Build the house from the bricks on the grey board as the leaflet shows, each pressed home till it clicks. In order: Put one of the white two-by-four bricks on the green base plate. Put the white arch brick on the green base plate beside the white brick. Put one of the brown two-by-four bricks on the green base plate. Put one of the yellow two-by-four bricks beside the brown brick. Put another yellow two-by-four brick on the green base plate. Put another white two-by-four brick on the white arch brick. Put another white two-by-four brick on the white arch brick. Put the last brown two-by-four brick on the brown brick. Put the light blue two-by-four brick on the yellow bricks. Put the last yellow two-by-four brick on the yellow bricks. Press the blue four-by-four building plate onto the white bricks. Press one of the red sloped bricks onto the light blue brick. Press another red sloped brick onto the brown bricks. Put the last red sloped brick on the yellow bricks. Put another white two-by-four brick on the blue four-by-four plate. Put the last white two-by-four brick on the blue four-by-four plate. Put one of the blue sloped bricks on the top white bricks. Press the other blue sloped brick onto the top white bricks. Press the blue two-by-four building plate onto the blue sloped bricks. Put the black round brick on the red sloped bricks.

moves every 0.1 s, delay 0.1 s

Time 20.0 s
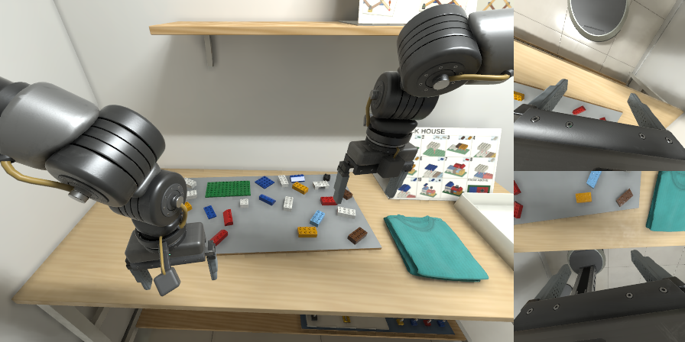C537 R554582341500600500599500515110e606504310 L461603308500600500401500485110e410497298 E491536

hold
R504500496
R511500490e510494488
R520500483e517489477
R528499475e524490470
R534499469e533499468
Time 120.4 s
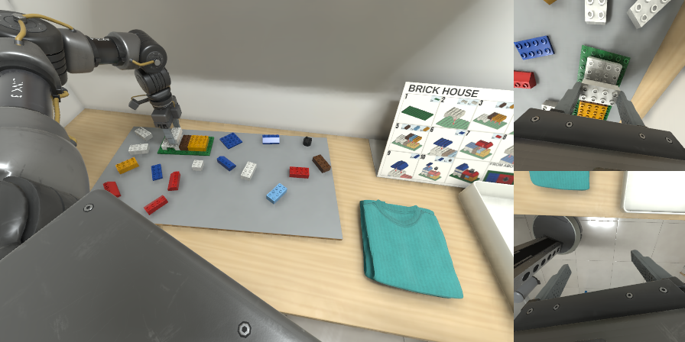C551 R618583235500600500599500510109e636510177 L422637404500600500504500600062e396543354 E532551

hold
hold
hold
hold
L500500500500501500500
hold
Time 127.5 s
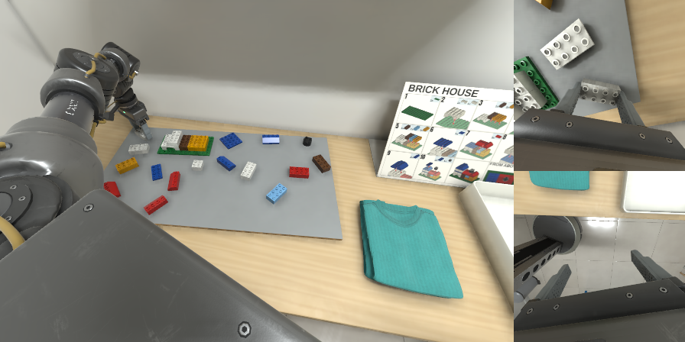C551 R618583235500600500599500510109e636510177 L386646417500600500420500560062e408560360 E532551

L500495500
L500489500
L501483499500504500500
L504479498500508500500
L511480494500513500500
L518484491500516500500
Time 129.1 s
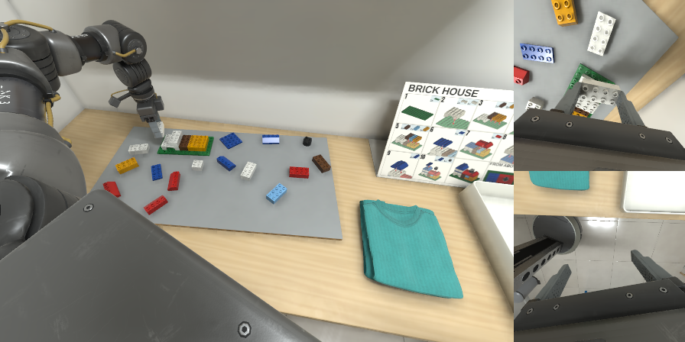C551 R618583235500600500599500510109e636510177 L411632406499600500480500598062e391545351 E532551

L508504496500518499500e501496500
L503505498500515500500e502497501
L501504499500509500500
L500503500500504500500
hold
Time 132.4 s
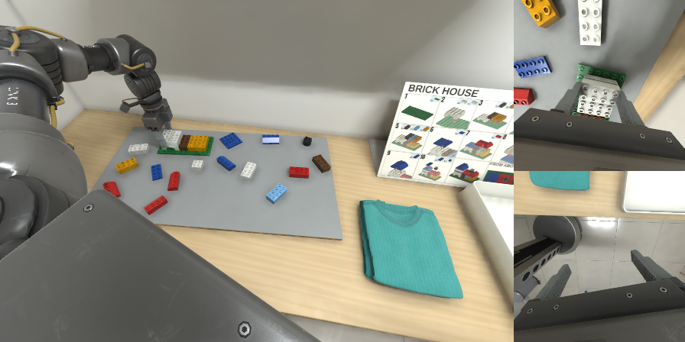C551 R618583235500600500599500510109e636510177 L414639404500600500505500600062e392547352 E532551

hold
L500502500
L500508500
L500515499
L500516499
L500513499
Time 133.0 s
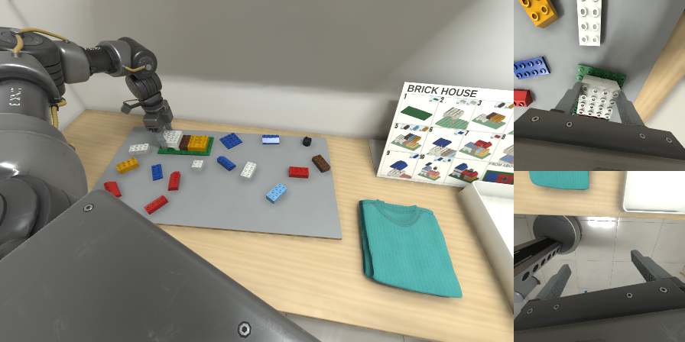C551 R618583236500600500599500510109e636510178 L414640406500600501505499600063e393548353 E532551

L500507499
L500502499
L500501499
hold
L500501499
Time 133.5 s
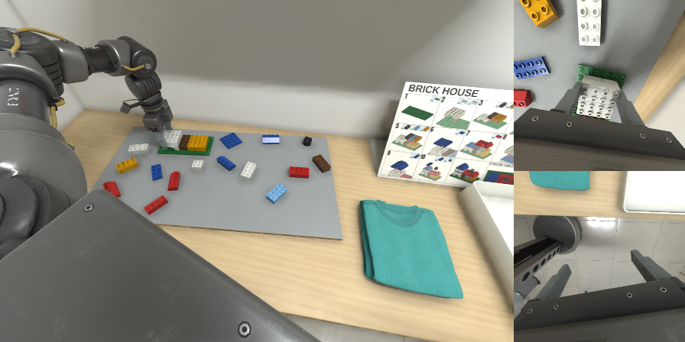C551 R618583235500600500599500510109e636510177 L414640404500600501505499600062e392547352 E532551

hold
hold
L500501499499500500512
hold
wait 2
L500494500
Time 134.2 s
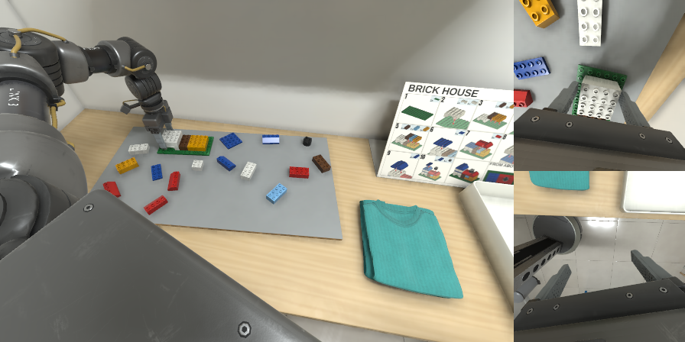C551 R618583235500600500599500510109e636510177 L414640404500600500505500600074e392547352 E532551

L500484500
L510479498500498500500
L527483494500496500500
L544489492500495500505e514491508
L554496491499495500500
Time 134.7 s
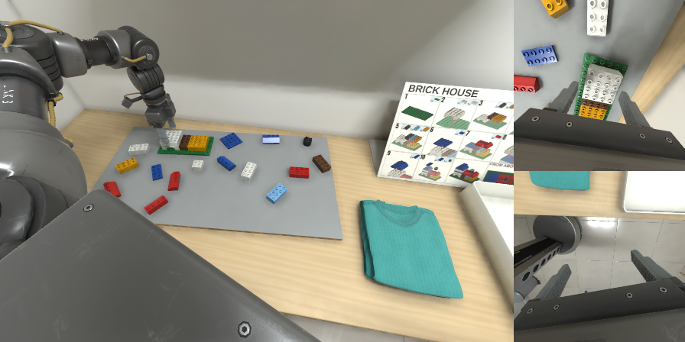C551 R618583235500600500599500510109e636510177 L423633402500600501501499600074e394544353 E532551

L559500490499495500500
L558502489500495500500
L558502489500495499500
L558502489500495499500
L558502489500495500500e538497514
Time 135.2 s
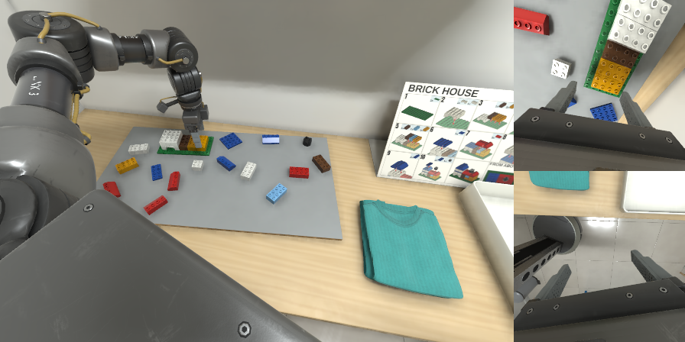C551 R618583235500600500599500510109e636510177 L452634397500600500492500600079e409544360 E532551

L560502489500495500500
L559501489500495500500
L559501489500495499500
L558502489500495499500e547497508
L558502489499495500500e551495506
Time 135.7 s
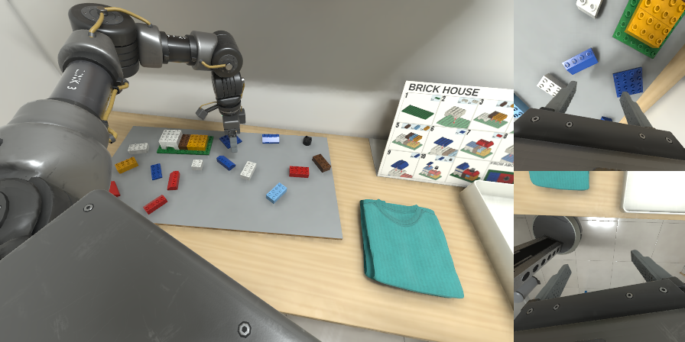C551 R618582235500600500599500510109e636510177 L482634392500600500483500599079e431543366 E532551

L559501489500495500500e554495503
L559502489500495500500
L558502489500495500500
L559501489500495500500
L558502489500495500500
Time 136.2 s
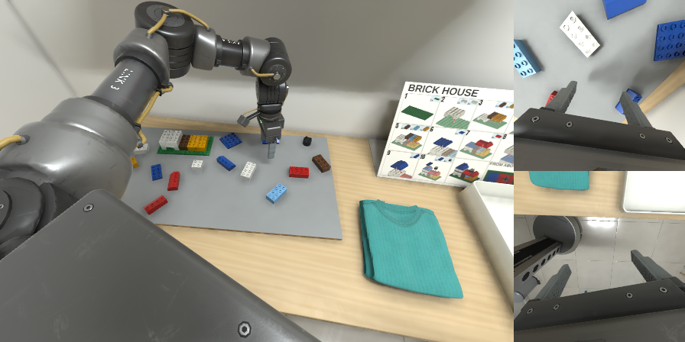C551 R618583235500600500599500510109e636510177 L511635386499600500474500597079e459544366 E532551

L559501490500495499500
L558502489500495499500
L558501489500495500500
L554502490500495500500
L548503491501495500500
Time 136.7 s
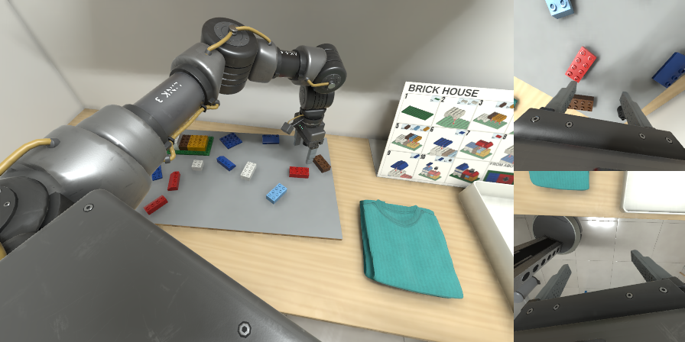C551 R618583235500600500599500510109e636510177 L540636381500600499466501594079e488548356 E532551

L537505493501495499500
L525508496501496499500
L513509498500497500500
L505507500500498500500
L501504501
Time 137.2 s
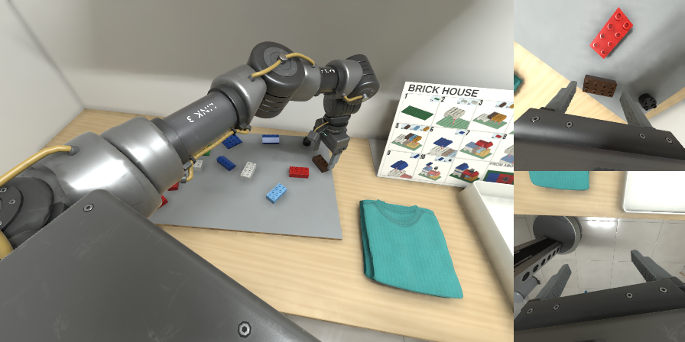C551 R618583235500600500599500510109e636510177 L552639379500600499460500591079e503553347 E532551

hold
L500501500
hold
hold
L500507500
L500514500
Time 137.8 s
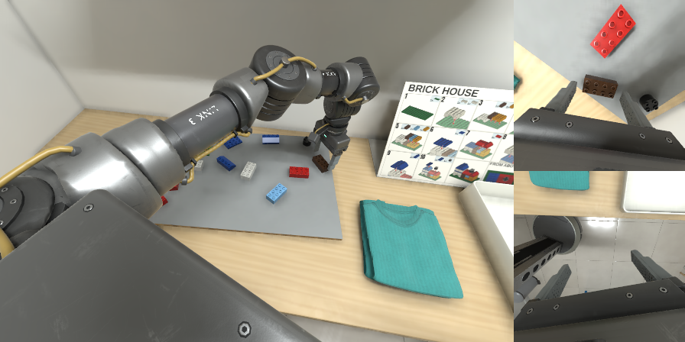C551 R618583235500600500599500510109e636510177 L552641379500600500459500591079e503554347 E532551

L500516500
L500512501e502505498
L500507500
hold
L500500500
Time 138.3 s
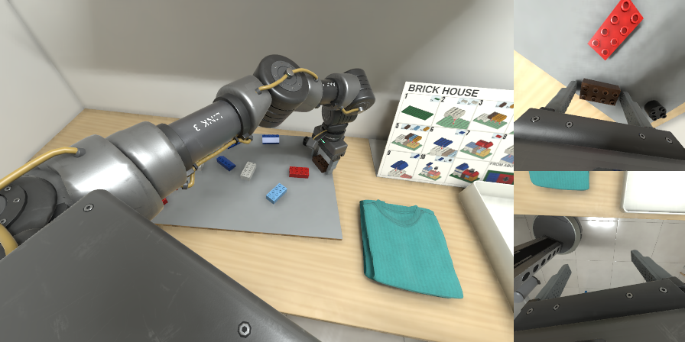C551 R618583235500600500599500510109e636510177 L552646379500600500459500591079e504557345 E532551

L499500500500500500460
L499500500500500500460
L500500500500500500460
L500500500500500500460
L500500500500500500490
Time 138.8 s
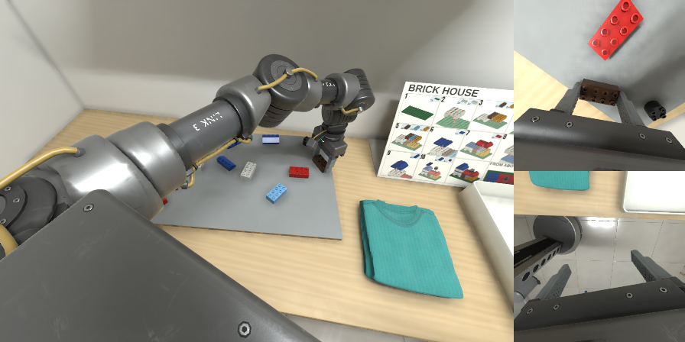C551 R618583235500600500599500510109e636510177 L552646379500600500459500591062e504557346 E532551

L500500500500500500490
L500500500500500500490
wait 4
L498490500500501500500
L493481501500503500500
L479477505500504500500
L462481508500505500500
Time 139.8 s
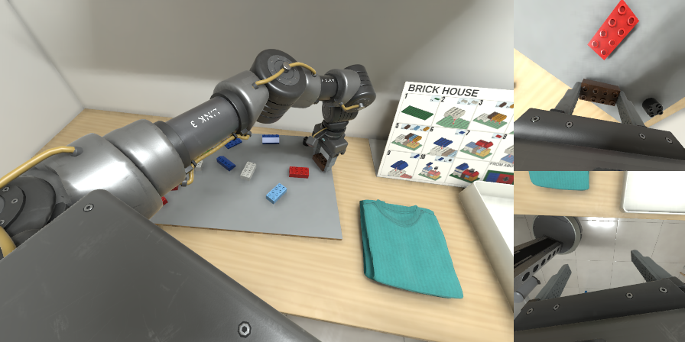C551 R618583235500600500599500510109e635510177 L550642379500600500462500592062e498552350 E532551

L449487511500505500500
L442492512499506500500
L441495511499506500500e440487524
L442495511500505500500
L441496511500505500500
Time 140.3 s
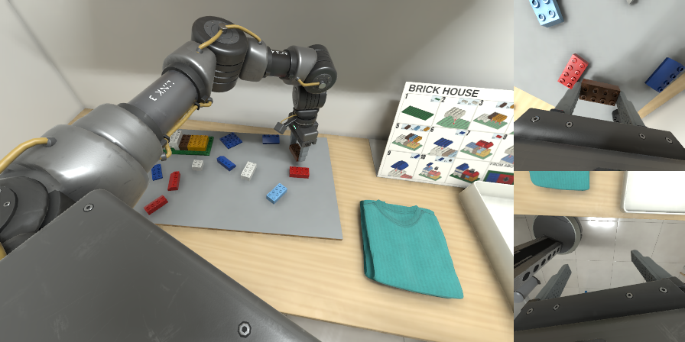C551 R618583235500600500599500510109e636510177 L525637385500600500471500596062e469545363 E532551

L440496512500505500500
L441497512499506500500
L441496512499506500500
L441496512500505501500
L441496512500505501500e450491497
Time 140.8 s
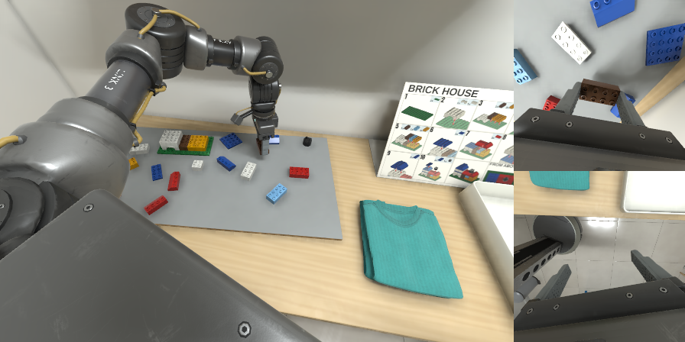C551 R618583235500600500599500510109e636510177 L495635391501600500480500598062e441543367 E532551

L442496511500505500500
L441495512500505500500
L442496512500505500500
L441497512500506501500
L441496512500506501500
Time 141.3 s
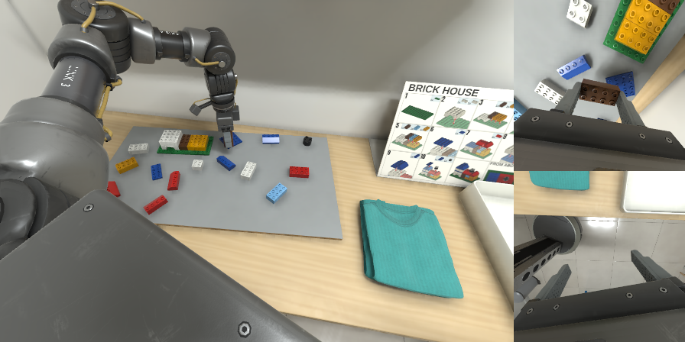C551 R618583235500600500599500510109e636510177 L465632397500600500489500599062e417540363 E532551

L443496512500505500500e463497487
L446496511500505500500e467498487
L451497510500505500500e475497489
L459500508500505501500e480501491
L469501506500505501500e485502493
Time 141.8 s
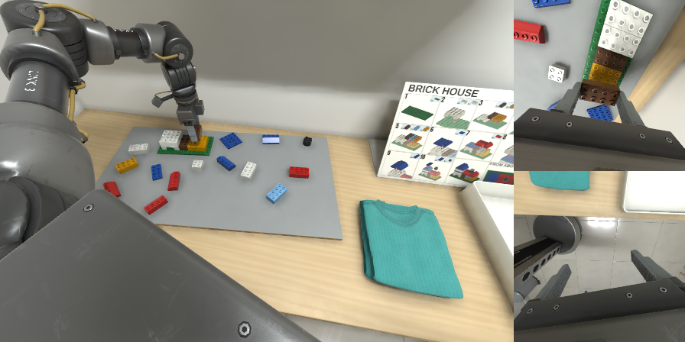C551 R618583235500600500599500510109e636510177 L439631402501600500498500600062e403540357 E532551

L479505504500505501500e491503496
L488507503500504500500e496501498
L495507502501503500500e498501499
Le500501500
L500502500
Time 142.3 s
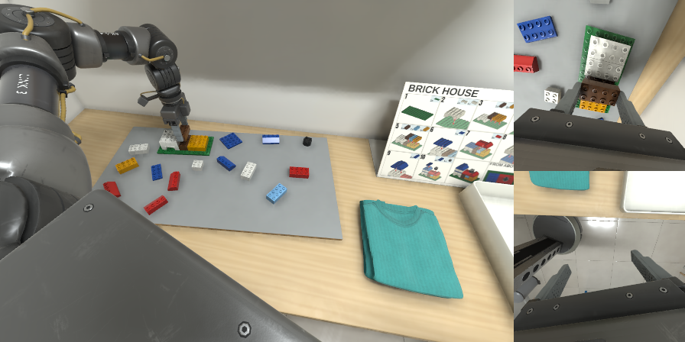C551 R618583235500600500599500510109e636510177 L431634404500600500505500600062e400541356 E532551

hold
hold
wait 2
L499504499
L499508498500499500500
L498510499
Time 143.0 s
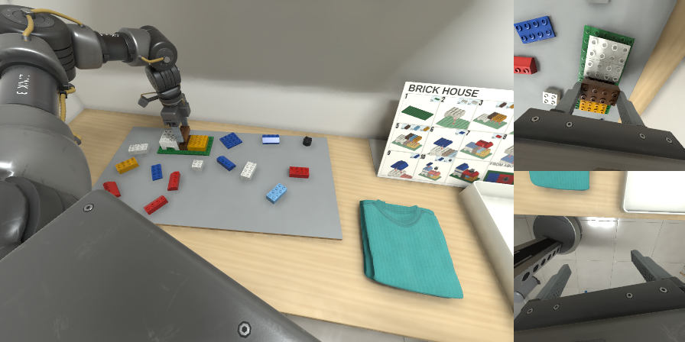C551 R618583235500600500599500510109e636510177 L430635404500600500505500600062e400542356 E532551

L498509500
L499507500
L500507499
L500511500
L500515500
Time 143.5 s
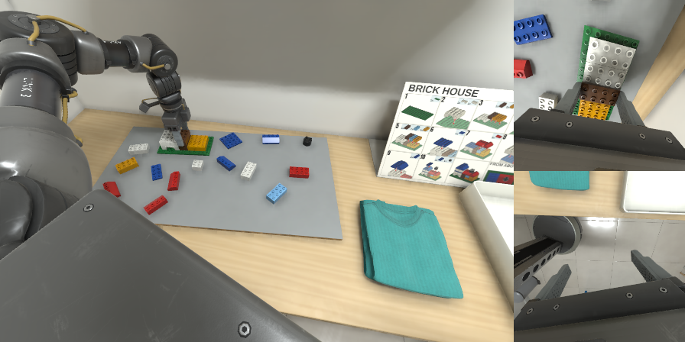C551 R618583235500600500599500510109e636510177 L430639403500600501505499600062e400544356 E532551

L500515500
L500513500
L500507500e500506500
L499502500e496506498
L499501500
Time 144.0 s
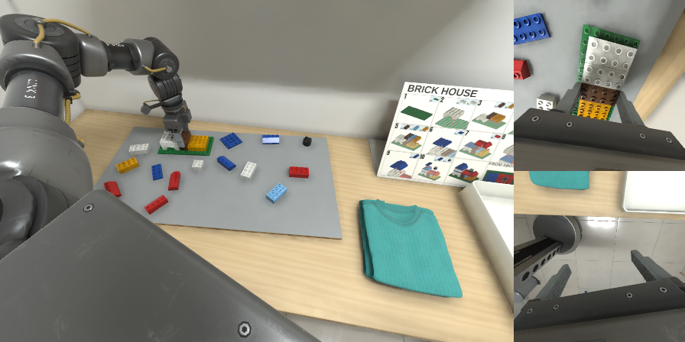C551 R618583235500600500599500510109e636510177 L430640404500600501505499600062e400545357 E532551

hold
L500501500
hold
hold
L500501500499500500512
hold
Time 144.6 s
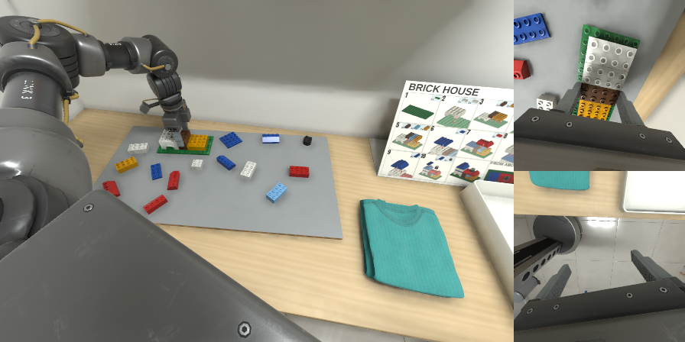C551 R618582235500600500599500510109e635510177 L430639403500600501505499600062e400545356 E532551

hold
hold
hold
hold
L500494500500501500500
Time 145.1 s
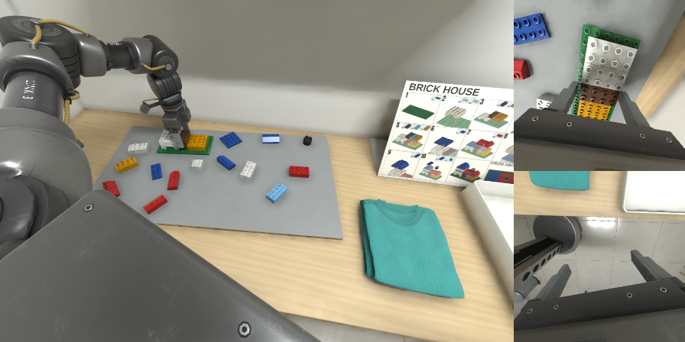C551 R618582235500600500599500510109e636510177 L430639403500600500505500600074e400545356 E532551

L500484500500502500500
L508476496500505500500
L522475487500508500500
L537480479500511500505
L547489474500512500500
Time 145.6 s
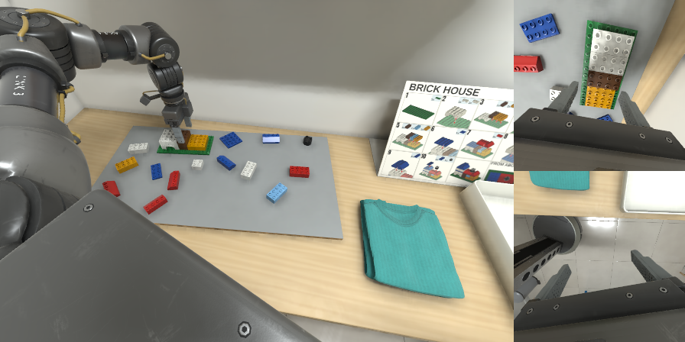C551 R618582235500600500599500510109e636510177 L438630399500600500515500599076e400541356 E532551

L552496471500513500500
L552499470499513500500e525494511
L553499470499513500500e529493512
L554499470499512500500e535494513
L554500469500512500500e536497512
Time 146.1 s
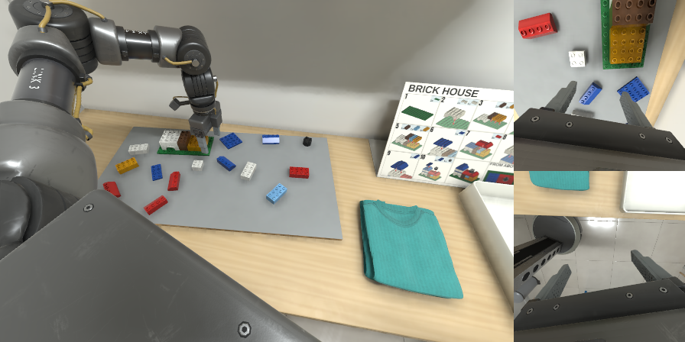C551 R618583235500600500599500510109e636510177 L464629384499600500536500593079e413539361 E532551

L554499469500513499500e541498511
L554500470500513499500e542498510
L554499470499512499500e547496508
L553499469499512500500
L553499470500513500500
